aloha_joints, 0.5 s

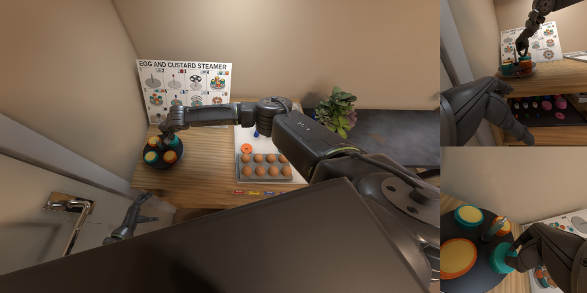R joints 66 10 -91 80 45 -50 38, 527 105 79, 1 -1 -100, 72 70 0, 3, tips 13 28 104, 13 49 105, 6 38 52, -8 35 47, -18 35 43. L joints -53 26 6 121 92 -17 -38, 265 218 8, 27 -57 -78, -96 -9 -27, 81, tips 13 10 103, 18 -89 104, 3 -90 105, -11 -90 102, -24 -88 86. Torso joints 798. Base. Head -15 60. Camera 117 -16 631, 48 -13 -87, -26 -97 0
[-0.928, 0.451, 0.108, 2.107, 1.613, -0.300, -0.664, 1.00, 0.013, 0.010, 0.103, 0.018, -0.089, 0.104, 0.003, -0.090, 0.105, -0.011, -0.090, 0.102, -0.024, -0.088, 0.086, 1.152, 0.174, -1.589, 1.402, 0.780, -0.873, 0.656, 0.04, 0.013, 0.028, 0.104, 0.013, 0.049, 0.105, 0.006, 0.038, 0.052, -0.008, 0.035, 0.047, -0.018, 0.035, 0.043, 0.798, 0.000, 0.000, 0.000, -0.260, 1.047]

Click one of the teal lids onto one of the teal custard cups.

[-0.923, 0.456, 0.106, 2.105, 1.604, -0.298, -0.649, 1.00, 0.013, 0.010, 0.103, 0.018, -0.089, 0.104, 0.003, -0.090, 0.105, -0.011, -0.090, 0.102, -0.024, -0.088, 0.086, 1.119, 0.158, -1.598, 1.348, 0.761, -0.832, 0.643, 0.00, 0.014, 0.039, 0.101, 0.015, 0.038, 0.101, 0.006, 0.038, 0.052, -0.009, 0.036, 0.047, -0.018, 0.035, 0.043, 0.797, 0.000, 0.000, 0.000, -0.260, 1.047]
